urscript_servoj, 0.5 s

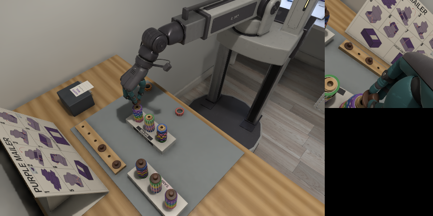R joints 14 93 76 1 -56 -2, 700 -143 165, 0 0 -100, 98 -21 0, 7, tips 14 34 122, 23 56 121, 6 57 123, -8 29 64, -17 31 57. Torso joints 701. Base. Camera 1087 303 805, -49 -41 -77, -62 78 -1
servoj([0.2450, 1.6145, 0.076, 0.0220, -0.9705, -0.0383])
rq_move(236)
set_thumb([0.014, 0.034, 0.122])
set_index([0.023, 0.056, 0.121])
set_middle([0.006, 0.057, 0.123])
set_ring([-0.008, 0.029, 0.064])
set_little([-0.017, 0.031, 0.057])
set_torso([0.701])
set_base([0.000, 0.000, 0.0000])

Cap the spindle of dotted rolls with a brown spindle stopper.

servoj([0.2446, 1.5744, 0.078, 0.0224, -0.9305, -0.0389])
rq_move(255)
set_thumb([0.015, 0.044, 0.119])
set_index([0.022, 0.052, 0.120])
set_middle([0.006, 0.051, 0.121])
set_ring([-0.008, 0.029, 0.063])
set_little([-0.016, 0.031, 0.057])
set_base([0.000, 0.000, -0.0001])
